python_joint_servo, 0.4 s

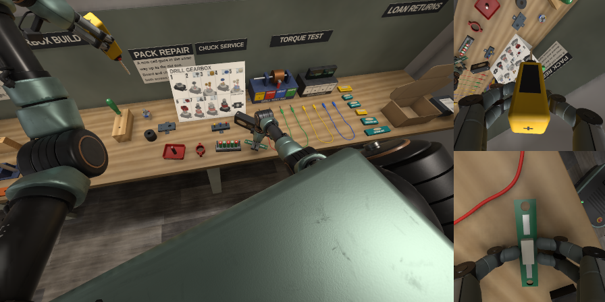R joints 19 18 54 18 -75 -145, 490 -406 0, 0 0 -100, -69 72 0, 21, tips 0 -21 129, 12 17 131, -12 17 131. L joints 68 -12 74 16 -108 -143, 702 54 585, 47 -41 -78, 86 39 32, 36, tips 0 27 145, 12 -26 146, -12 -26 146. Torso joints 935. Base. Camera 115 -30 819, 44 -22 -87, -45 -89 0
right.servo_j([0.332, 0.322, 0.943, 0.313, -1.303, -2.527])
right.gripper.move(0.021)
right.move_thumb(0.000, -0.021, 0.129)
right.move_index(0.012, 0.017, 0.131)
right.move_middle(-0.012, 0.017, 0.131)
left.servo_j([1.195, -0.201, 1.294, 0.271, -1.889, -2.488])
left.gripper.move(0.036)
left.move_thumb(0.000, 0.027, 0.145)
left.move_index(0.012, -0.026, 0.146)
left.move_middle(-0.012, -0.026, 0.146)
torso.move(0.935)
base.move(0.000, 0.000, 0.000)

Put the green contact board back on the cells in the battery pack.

right.servo_j([0.296, 0.342, 1.060, 0.331, -1.381, -2.501])
right.gripper.move(0.005)
right.move_thumb(0.000, -0.017, 0.128)
right.move_index(0.012, 0.014, 0.130)
right.move_middle(-0.012, 0.014, 0.130)
left.servo_j([1.194, -0.201, 1.301, 0.271, -1.893, -2.487])
left.gripper.move(0.021)
left.move_thumb(0.000, 0.000, 0.134)
left.move_index(0.012, -0.005, 0.139)
left.move_middle(-0.012, -0.005, 0.139)
